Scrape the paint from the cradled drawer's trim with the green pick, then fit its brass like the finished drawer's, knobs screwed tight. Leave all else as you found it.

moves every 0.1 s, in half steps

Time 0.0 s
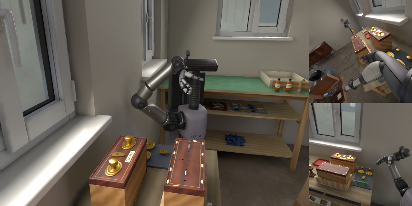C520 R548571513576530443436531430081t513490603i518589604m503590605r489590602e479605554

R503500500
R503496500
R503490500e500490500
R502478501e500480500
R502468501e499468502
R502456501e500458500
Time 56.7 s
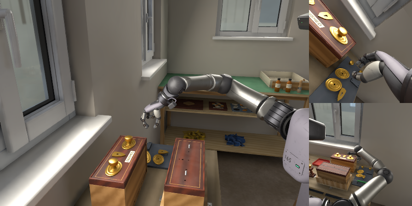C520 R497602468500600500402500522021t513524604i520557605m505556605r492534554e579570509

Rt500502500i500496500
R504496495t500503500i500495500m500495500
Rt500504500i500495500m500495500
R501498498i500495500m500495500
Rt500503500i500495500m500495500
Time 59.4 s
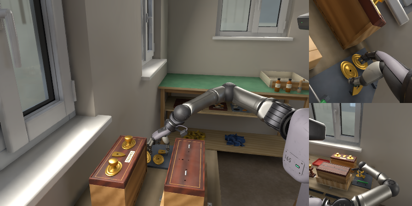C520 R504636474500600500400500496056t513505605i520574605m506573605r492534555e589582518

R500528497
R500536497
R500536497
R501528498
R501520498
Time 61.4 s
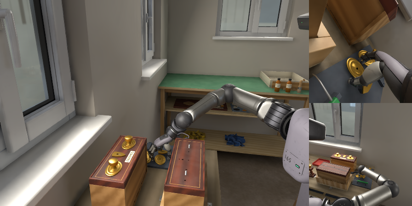C520 R506645474500600500400500496057t513505605i520574605m506574605r492534555e589583518

hold
hold
R498500499502502501500
R496500499502504501500
hold
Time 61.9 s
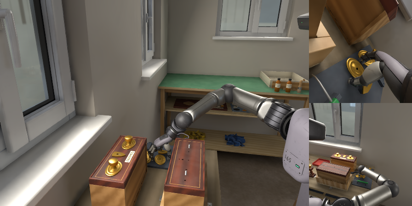C520 R506645474500600500400500497057t513505605i520574605m506574605r492534555e589583518

R497502500
R498502499
hold
R501502498
R501504498
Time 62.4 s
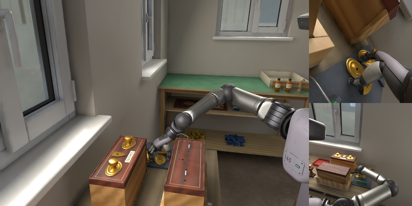C520 R506645474499600500400499498057t513505605i520574605m506574605r492534555e588583518

R501504498
hold
R501504498m499500500
R501498498
hold
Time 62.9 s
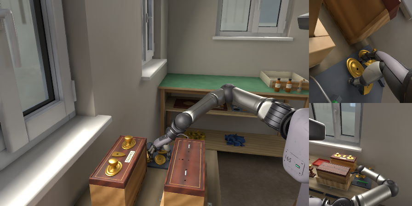C520 R506645474499600500400499498057t513505605i520574605m505574605r492534555e588583518

Rm500499500
hold
hold
hold
hold
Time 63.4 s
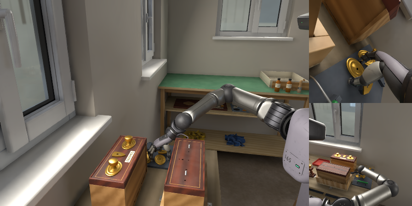C520 R506645474499600500400499498056t513505605i520574605m505573605r492534555e588583518

hold
Rm500501500
hold
hold
R500498497498500499500t500504500i500495500m500496500
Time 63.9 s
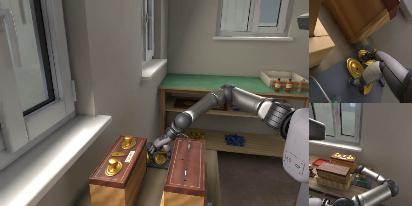C520 R506645474500600500400500498056t513505605i520574605m505574605r492534555e588583518

Rt500505500i500494500m500495500
Ri500494500
Rt500504500i500494500m500495500
Rt500504500i500495500m500495500
Rt500504500i500495500m500495500
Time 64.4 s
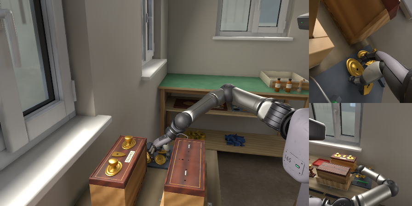C520 R506645474500600500400500498044t513509605i521566605m505567605r492534555e588583518

Rt499500500i499500500m501500500
Rt500505500i499498500m500499500
Rt501511499i499496500m500497499r500500498
Rt501515498i499494499m500494498
Rt501513498r500500497
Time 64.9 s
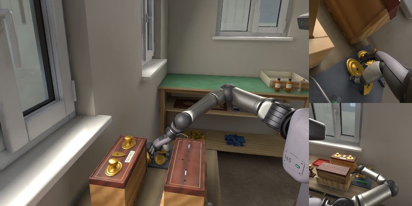C520 R506645474500600500400500498042t513511605i520566605m505566605r492534554e588583518

Rt501513498i500492499m500492498
Rr500500498
Rm500493499r500500498
Rt501514498i499493499r500500498
hold
Rr500500498
hold
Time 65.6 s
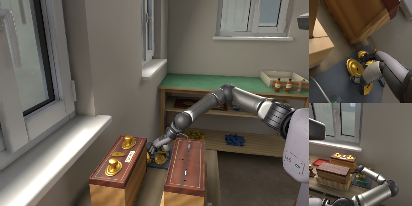C520 R506645474500600500400500498042t513511604i520565605m505566605r492534549e588583518

hold
R501496498501496498500r500501498
R501494496500490500500
R501494493500486500500
R502494488500482500500
R502492488500484500500r500501499
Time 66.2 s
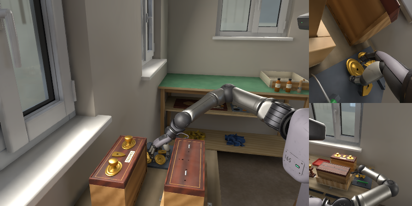C520 R506645473500600500400500491042t513511604i520565605m505566605r492535547e588583518

R503490490500488500500
R504486493
R504484495
hold
hold
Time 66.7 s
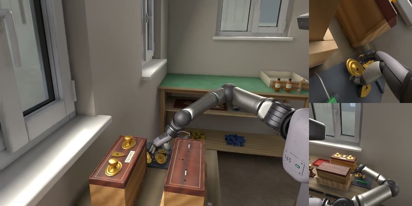C520 R506643472500600500401500486042t513511604i520565605m505566605r492536547e589583518

hold
hold
R501476498
R501452498
R503420497500506500500
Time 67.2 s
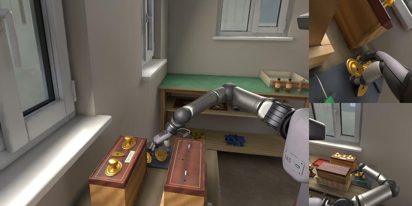C520 R506638472500600500401500486042t513511604i520565605m505566605r492536547e589582518

R505396494500512500500
R511376483500516500500
R517368473500518500500
R524368458503518500500
R533374444503518500500
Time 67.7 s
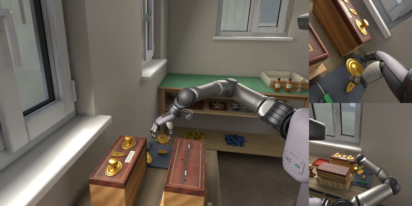C520 R509614467500600500400500497042t513511604i520565605m505566605r492536547e590577518

R546386426503520500500
R556402414500520500500e473450470
R564424400500520500500e468448463
R569444391500520500500e463446457
R570468387500518500500
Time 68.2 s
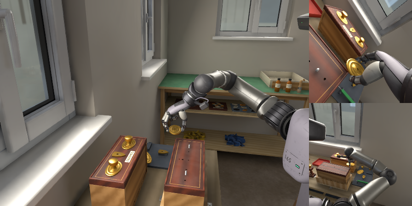C520 R520597449500600500401500512042t513511604i520565605m505566605r492536547e584566511

R569490388500518500500
R558512405500516500500
R545526430500514500500
R526526459
hold
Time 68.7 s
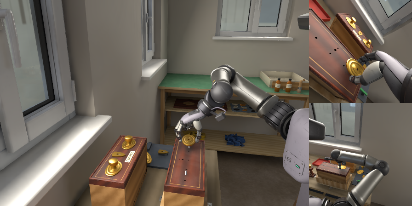C520 R530600434500600500402500521042t513511604i520565605m505566605r492536547e577557501

hold
hold
hold
R502502494
R502506494499500502500
R502512494
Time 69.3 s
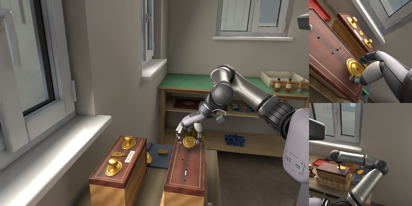C520 R530601433500600500402500521042t513511604i520565605m505566605r492536547e576557501

R503516497
R501518498
R501518498
R501514498
R501510498
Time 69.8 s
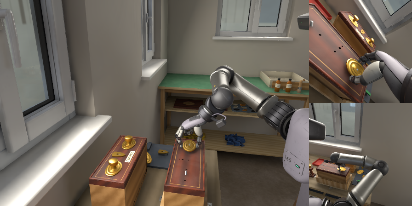C520 R530604433499600500402500521042t513511604i520565605m505566605r492536547e576558501

hold
hold
hold
Rt502510499i500495499m499495499
Rt500503500i500498500m500498500
Rt500499500i500501500m500501500
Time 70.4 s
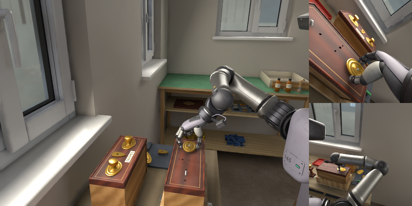C520 R530605433499600500402500521043t513510604i521565605m505566605r492536547e576558501

Rt499498500i500502500m500502500
Rt500497500i500503500m500504500
Rt500496500i500504500m500505500
Ri500505500m500506500r500499504
Rt500498500m500506500r500498505
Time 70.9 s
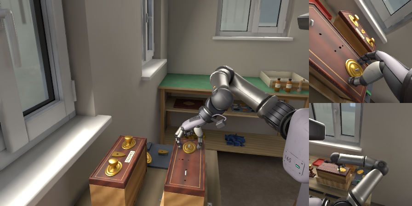C520 R530605433499600500402499521053t513506604i521571605m505572605r492535548e576558501

Ri499503500r500498506
Rt500501500m500501500r500499505
Rm500499500r500500504
hold
R501496498
R501490498m500499500
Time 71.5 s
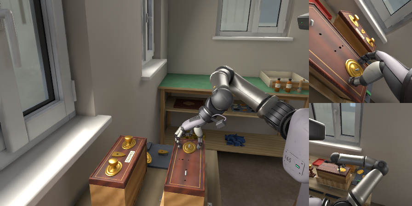C520 R530605433499600500402500521055t513506604i520573605m505573605r492534555e576558501

R501484498
R503486497
hold
hold
hold
hold
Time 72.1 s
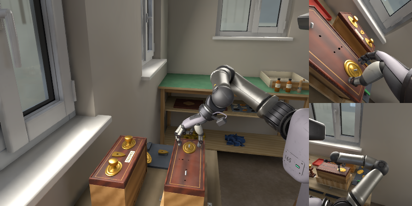C520 R530603433499600500402500521054t513506604i520573605m505573605r492534555e576558501

R495474503
R487454513502498501500e509498508
R463452542502494501500e518514525
R439468571500490500500
R417494595500486500500
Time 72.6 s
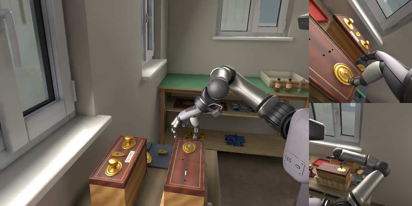C520 R525597438499600500402499519054t513506604i520573605m505573605r492534555e579559504

R408514605500484500500
R406532607502484501500
R406544607502484501500
R409556604502484501500
R413566599502484501500
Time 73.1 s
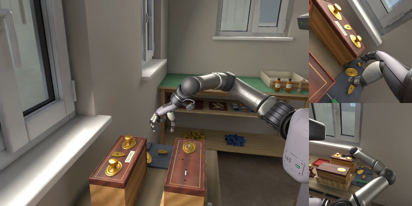C520 R506603459500600500400500507054t513506604i520573605m505573605r492534555e583568512

R419580594502484501500
R427594585502484501500e494542508
R437606573502484501500e489544504
R450616557502486501500
R467610540502488501500
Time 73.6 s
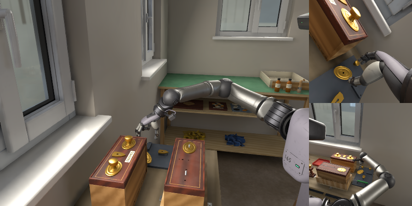C520 R492622476500600500400500496054t513506604i520573605m505573605r492534555e581576513

R482596522502490501500
R492562509
R499532502500496500500
hold
hold
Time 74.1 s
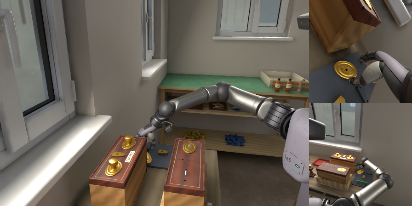C520 R489635479500600500400500491054t513506604i520573605m505573605r492534555e580579512

hold
hold
R501514498
R503528500
R504536498
R504532498
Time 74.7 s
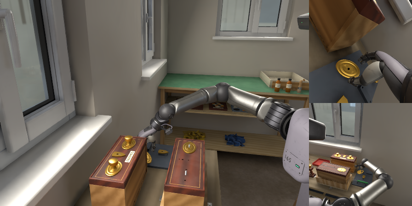C520 R489638479500600500400500491054t513506604i520573605m505573605r492534555e580580512

R505522497499498502500
R508514496
R514506496
R518502494500500500500
R521500494
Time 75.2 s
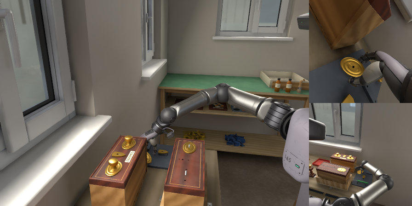C520 R491642479500600500400500490054t513506604i520573605m505573605r492534555e581581513

R524498494
R524498494
R525498492
R524498494
R522498492
